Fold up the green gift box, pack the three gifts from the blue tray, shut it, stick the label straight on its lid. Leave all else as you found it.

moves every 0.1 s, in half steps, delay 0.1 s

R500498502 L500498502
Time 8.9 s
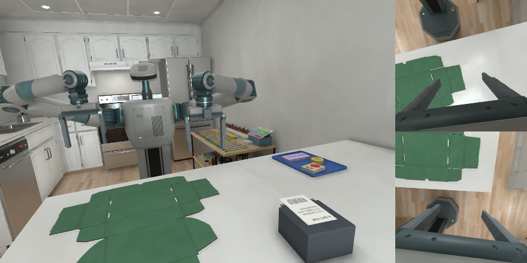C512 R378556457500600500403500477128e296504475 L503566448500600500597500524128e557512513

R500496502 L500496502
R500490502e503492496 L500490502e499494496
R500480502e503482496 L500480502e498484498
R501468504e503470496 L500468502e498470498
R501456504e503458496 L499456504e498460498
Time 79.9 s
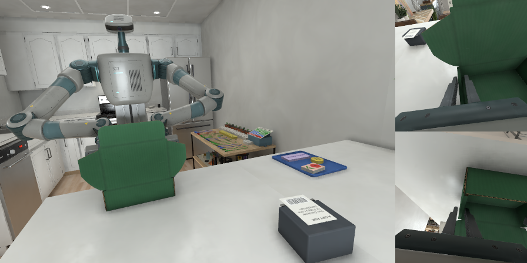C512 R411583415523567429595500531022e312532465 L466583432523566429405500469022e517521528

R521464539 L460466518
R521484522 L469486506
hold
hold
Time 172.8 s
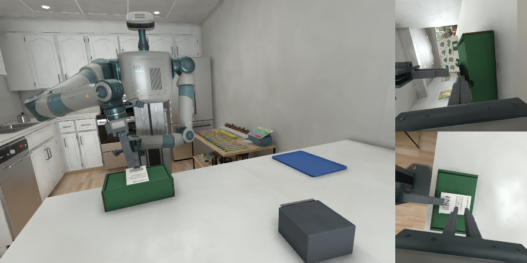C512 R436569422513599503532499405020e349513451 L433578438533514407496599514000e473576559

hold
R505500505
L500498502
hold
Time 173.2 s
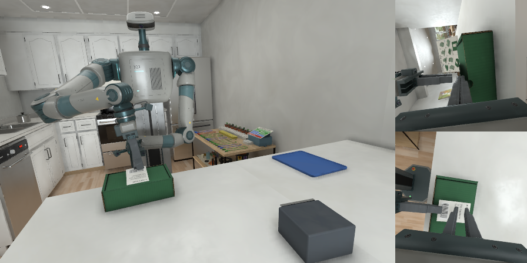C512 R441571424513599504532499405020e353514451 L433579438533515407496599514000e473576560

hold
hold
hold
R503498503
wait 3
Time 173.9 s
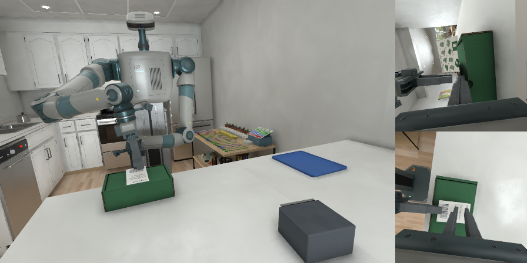C512 R442572424513599504532499405020e354514451 L433579438533515407496599514000e473576559

hold
R502518502
R500538502
R500552502
R500550502
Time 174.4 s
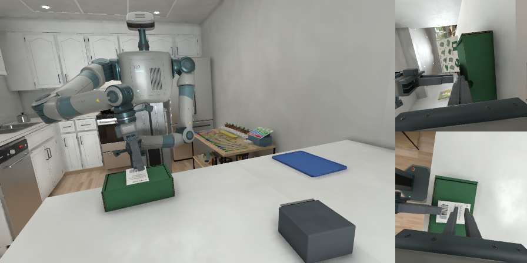C512 R442574423513599504532499405020e354515451 L433579438533515407496599514000e473576559

R502540502
R502532502
R502520502
hold
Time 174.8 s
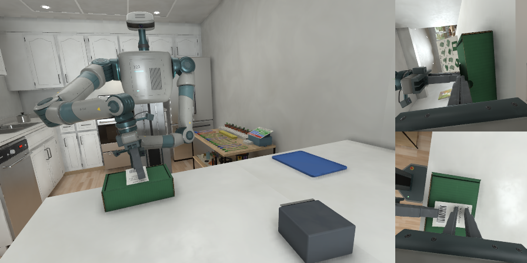C512 R442581423513599504532499405020e354518453 L433579438533515407495599514000e473576559

hold
hold
L502492502498500500510
L502490502
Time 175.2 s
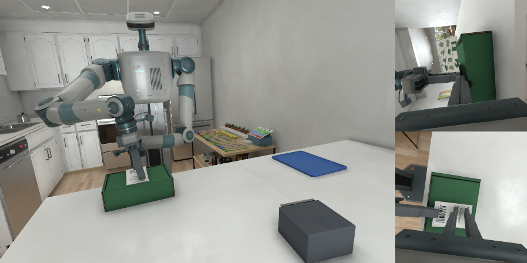C512 R441581423513599504532500405020e354518453 L433579438532515407495599515000e473576559

L501492504
L500494508
L495496521
L490496535
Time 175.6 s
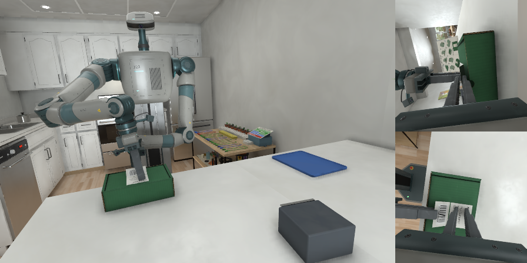C512 R441582423513599504532499405020e354519453 L433578438532515407495599514010e473576559

L487492550e500508529
L488482563
L497466579
R501500504 L511450590
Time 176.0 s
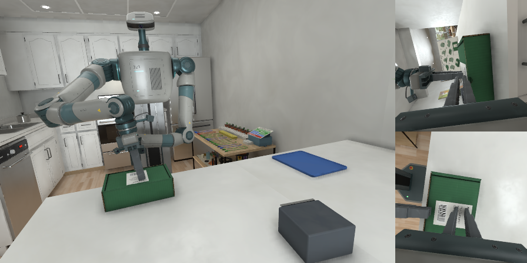C512 R441582423513599503532499405020e354519453 L431577444532515406495599514010e473577564

R499484514 L529436599e532512567
R494468527 L549428601e546510570
R484464552 L561422602e554508569
R476470572 L564424600e553506567
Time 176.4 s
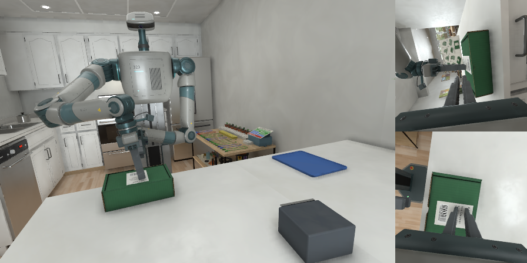C512 R441580425513599503532499405020e354519453 L434569458532515406495599514010e477579574

R472494578 L549444576
R476514570 L531466546
R483528547
R492532525
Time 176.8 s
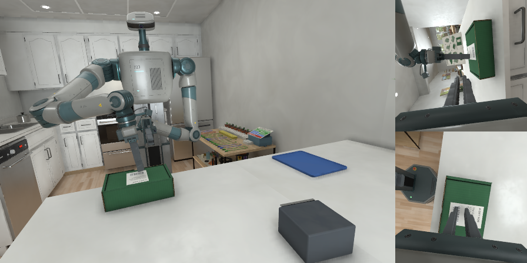C512 R438578435513599503532498405020e347520454 L442560471532515406495599514010e483580582

R497524512
R501510506
R501482504
R501460504
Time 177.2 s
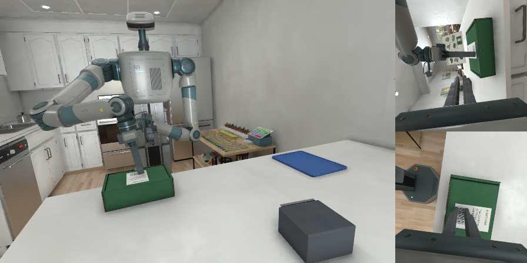C512 R437582438513599503532499405020e346522456 L443559471532515407495599514010e484580583

R502458502
R502470502
hold
hold
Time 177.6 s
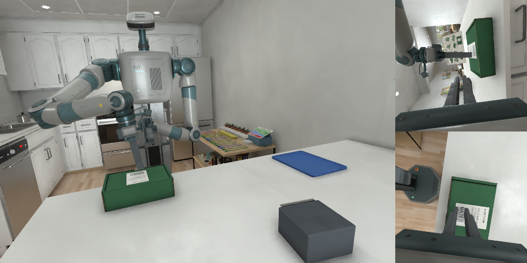C512 R437577438513599503532499405020e346520455 L443559471532515407495599514010e484580583

hold
hold
R499466504500500500540 L502498502500500500540
R493438503500500500540 L502498502500500500540
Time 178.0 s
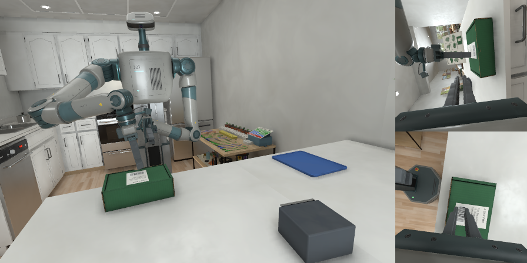C512 R437577438513599504532499405022e346520455 L443559471532515407495599514010e484580583

R467414503500500500540 L502498502500500500540
R438412505500500500520 L502498502500500500534
R407416504
R388422504 L499498504
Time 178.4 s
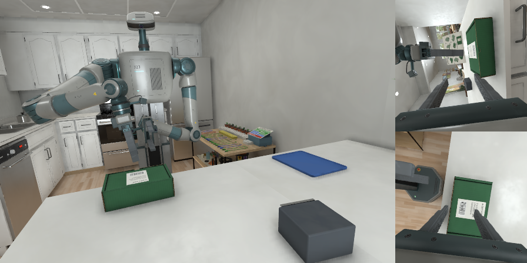C512 R431565438514599503532499405080e343515453 L443559471532515407495599514080e484580583

R378428504e389450518
R374430503e388446524
R374430503
R382432505
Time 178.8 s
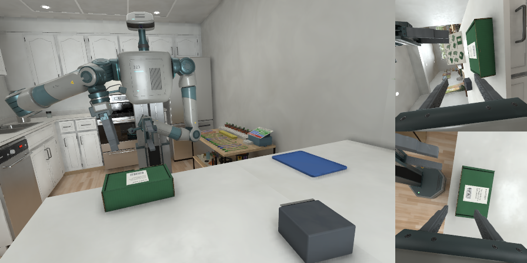C512 R413554438514599503532498405080e326508456 L443559471532515407495599514080e484580583

R413450505
R450470505
hold
hold
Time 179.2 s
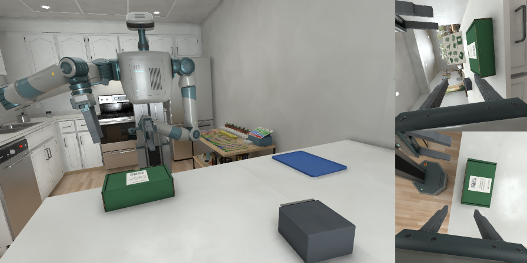C512 R400547439514599503532498405080e313501461 L443559471532515407495599514080e484580583

hold
hold
hold
hold
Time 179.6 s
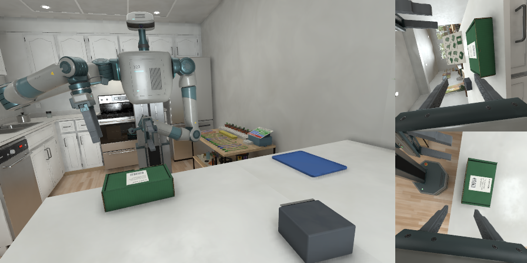C512 R400547439514599504532499405080e312501461 L443559471532515407495599514080e484580583

R499498504
L499498504
hold
hold
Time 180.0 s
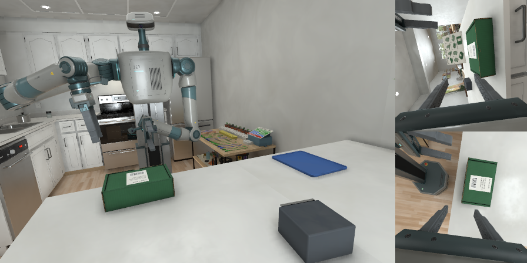C512 R399547439514599504532499405080e312501461 L443559471532515407495599514080e484580583

hold
hold
hold
hold
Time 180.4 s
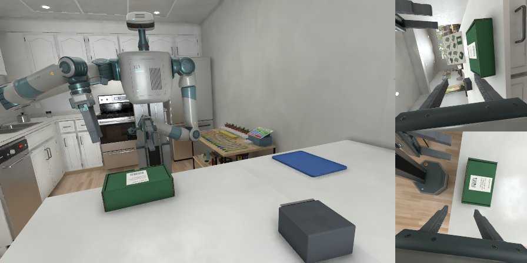C512 R399547439514599504532499405080e312501461 L443559471532515407495599514080e483580583

done
